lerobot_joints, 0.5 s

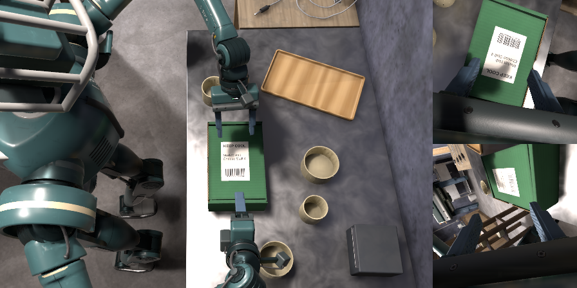R joints 53 65 -48 107 -56 68 -148, 429 -177 1057, 2 83 -56, -1 -56 -83, 70. L joints 115 36 -115 109 -61 47 -27, 433 34 1044, 4 -50 -86, -100 -6 -1, 70. Torso joints 419. Base. Camera 363 -421 1971, 2 41 -91, 100 -3 1
{"right_j1.pos": 53.0, "right_j2.pos": 65.1, "right_j3.pos": -48.0, "right_j4.pos": 107.2, "right_j5.pos": -56.3, "right_j6.pos": 68.0, "right_j7.pos": -148.1, "right_grip.pos": 63, "left_j1.pos": 115.1, "left_j2.pos": 36.1, "left_j3.pos": -115.2, "left_j4.pos": 109.1, "left_j5.pos": -60.7, "left_j6.pos": 46.6, "left_j7.pos": -27.0, "left_grip.pos": 64, "t1.pos": 419.0, "forward.pos": 0.0, "left.pos": 0.0, "turn_left.pos": 0.0}

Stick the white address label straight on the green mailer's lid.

{"right_j1.pos": 53.0, "right_j2.pos": 65.1, "right_j3.pos": -48.0, "right_j4.pos": 107.2, "right_j5.pos": -56.3, "right_j6.pos": 68.0, "right_j7.pos": -148.0, "right_grip.pos": 63, "left_j1.pos": 117.0, "left_j2.pos": 41.0, "left_j3.pos": -113.4, "left_j4.pos": 109.4, "left_j5.pos": -58.0, "left_j6.pos": 51.9, "left_j7.pos": -30.5, "left_grip.pos": 64, "t1.pos": 419.0, "forward.pos": 0.0, "left.pos": -0.1, "turn_left.pos": 0.0}
